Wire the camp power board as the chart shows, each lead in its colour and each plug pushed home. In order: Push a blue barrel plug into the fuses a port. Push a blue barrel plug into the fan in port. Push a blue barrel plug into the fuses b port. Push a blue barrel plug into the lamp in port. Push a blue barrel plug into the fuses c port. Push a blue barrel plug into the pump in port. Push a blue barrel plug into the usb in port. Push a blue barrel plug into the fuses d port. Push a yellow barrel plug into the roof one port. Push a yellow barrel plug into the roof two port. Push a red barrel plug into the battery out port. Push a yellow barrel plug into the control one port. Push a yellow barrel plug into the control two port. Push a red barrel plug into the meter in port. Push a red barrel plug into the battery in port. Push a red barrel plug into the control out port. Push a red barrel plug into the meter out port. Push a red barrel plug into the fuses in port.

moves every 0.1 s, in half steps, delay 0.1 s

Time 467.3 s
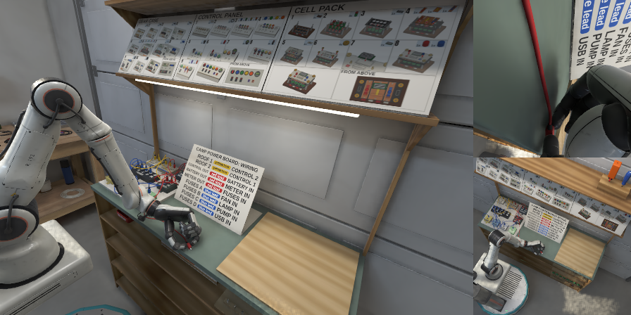C524 R467661402549555432582499558001t524550655i526582657m509562605r486557594l469555584e381527398

Rt501503498i501496497m500500498r500500499l501501499
Rt501508496i501492495m500499495r500500496l501501496
Rt502512494i502488493
Ri502490495m500500495r500500496l501501496
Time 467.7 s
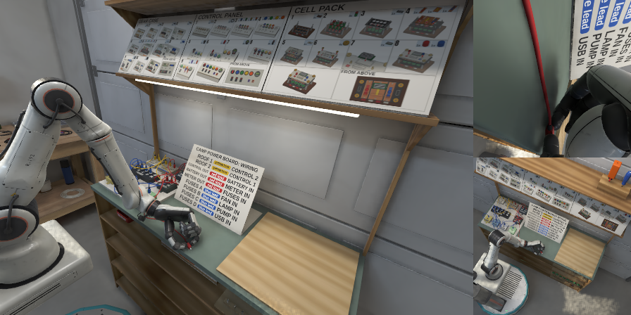C524 R467661402549555432582498558000t524551654i526580656m509562603r486557592l470556583e381527398

Rt502510496i502490496m500500495r500500496l501501496
Rt502511495i502489495r500500496
Rm500500496r500501496l500501497
R500496498t502513495i502487494m500500496r499501496l500501497
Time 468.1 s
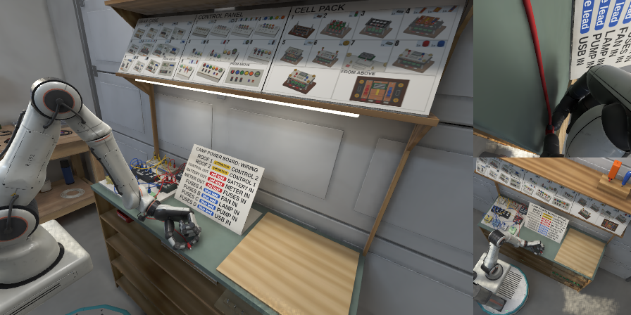C524 R467661402549555432582498558000t524552654i526580656m509562597r486557586l470557578e381527398

R500476498503500497500t502514494i503486493m500500496r499501496l500501497
R500452498508502492500t502513495i502488494m500500496r499501496l500501497
R500426500516504488500t501508496i501492496m500501496l500501497
R503408503525506484500t501507497i500494497r500502498
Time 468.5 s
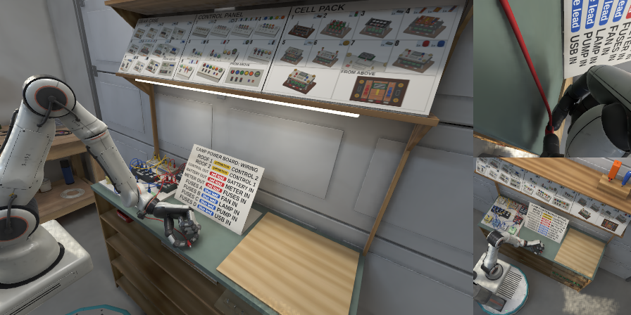C524 R467656402550555433582495557000t524552654i527579656m509562592r486558582l469559574e377524394

R507402511535510481500m500502498
R510406524541514484500t502509496i502492496r500502499
R509428553544510487500t502510496i502490495
R501454580544504493500t502512495i502489494
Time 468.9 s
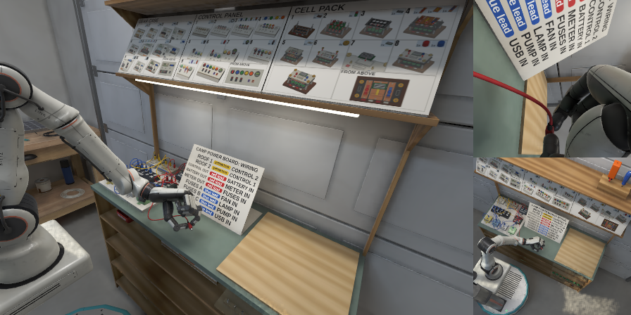C524 R468636406553565445583471547000t524552654i526579657m509564588r486560580l469559572e362518380

R472470587541498498500t502513494i502488493
R443476586539494501500t502515493i502486492
R432480582540494503500i503486492
R438480585541494507500
